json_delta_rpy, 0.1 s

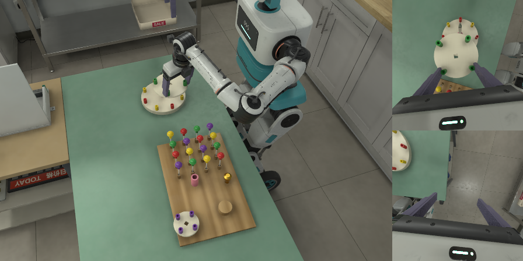R 370 -420 232, 0 0 -100, 0 -100 0, 128. L 478 113 214, 10 -23 -97, -92 -39 0, 100. Base. Camera 676 1048 1148, -18 -59 -79, -96 29 0

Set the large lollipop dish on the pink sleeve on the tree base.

{"left": {"position": {"x": 4.7, "y": -22.8, "z": 2.1}, "rotation": {"roll": 0.2, "pitch": 0.0, "yaw": -2.5}, "grip": 0.70}}
